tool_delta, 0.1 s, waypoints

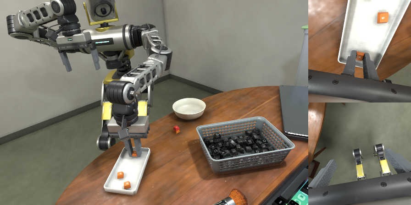R -296 190 702, 0 100 0, -98 0 18, 110. L -114 412 458, 0 100 0, -98 0 18, 16. Camera 432, -6 47 88, 99 13 0

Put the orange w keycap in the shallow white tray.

L500500502500501500484
